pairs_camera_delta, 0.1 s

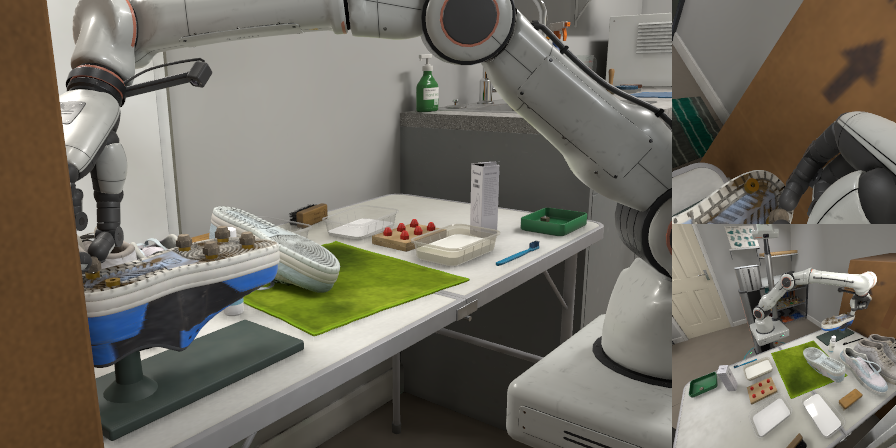R -268 48 710, 2 98 21, -24 21 -95, 2, tips 24 48 155, 26 81 157, 9 63 93, -14 59 82, -31 59 74. Base. Camera 1072, -3 -97 -24

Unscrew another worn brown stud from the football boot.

position x=+0 y=-1 z=+1 rotation rx=+0.1 ry=+4.9 rz=+1.1 grip=+1 thumb thumb_x=+1 thumb_y=-1 thumb_z=+0 index index_x=+0 index_y=+2 index_z=+0 middle middle_x=+0 middle_y=-1 middle_z=+2 ring ring_x=+0 ring_y=+0 ring_z=+1 little little_x=+0 little_y=-1 little_z=+1 | base forward=+0 left=+0 turn_left=+0.0
